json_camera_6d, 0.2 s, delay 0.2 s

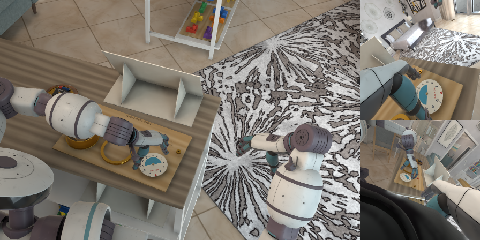R 262 148 1290, -7 65 76, -74 -54 40, 119, tips 21 -14 152, 30 130 154, 6 130 154. L -112 142 1468, -5 64 76, -79 44 -43, 117, tips 21 12 152, 33 -123 156, 9 -128 155. Base. Camera 2143, 6 -65 -76
{"right": {"position": [0.262, 0.148, 1.290], "rotation": [-0.672, 0.533, -0.514, -0.738, -0.545, 0.399], "gripper": 0.119, "thumb": [0.021, -0.014, 0.152], "index": [0.030, 0.130, 0.154], "middle": [0.006, 0.130, 0.154]}, "left": {"position": [-0.112, 0.142, 1.468], "rotation": [0.615, 0.624, -0.483, -0.787, 0.443, -0.429], "gripper": 0.117, "thumb": [0.021, 0.012, 0.152], "index": [0.033, -0.123, 0.156], "middle": [0.009, -0.128, 0.155]}, "base": [0.000, 0.000, 0.000]}

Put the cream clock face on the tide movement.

{"right": {"position": [0.262, 0.148, 1.290], "rotation": [-0.672, 0.534, -0.514, -0.738, -0.546, 0.398], "gripper": 0.119, "thumb": [0.021, -0.014, 0.152], "index": [0.030, 0.130, 0.154], "middle": [0.006, 0.130, 0.155]}, "left": {"position": [-0.103, 0.154, 1.470], "rotation": [0.628, 0.616, -0.476, -0.776, 0.457, -0.434], "gripper": 0.118, "thumb": [0.021, 0.012, 0.152], "index": [0.034, -0.128, 0.154], "middle": [0.009, -0.128, 0.154]}, "base": [0.000, 0.000, 0.000]}
